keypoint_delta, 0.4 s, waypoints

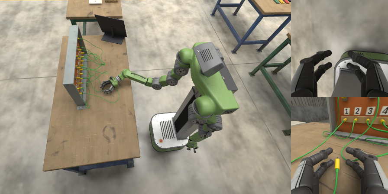R -285 1246 769, -78 32 -54, -56 0 83, 32, tips 18 -24 146, 18 24 146, -18 24 146, -18 -24 147. L 644 1701 361, 29 96 -7, -95 27 -15, 40, tips 18 28 147, 18 -28 147, -18 -28 147, -18 28 147. Base. Camera 2112, 7 87 49, 100 -8 0

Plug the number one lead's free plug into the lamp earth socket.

R519500505485499523516499478t500515495i500480494m500479493r500521493 L500500500496501499504499501t500500500i500500500m500500500r500500500 B500500500
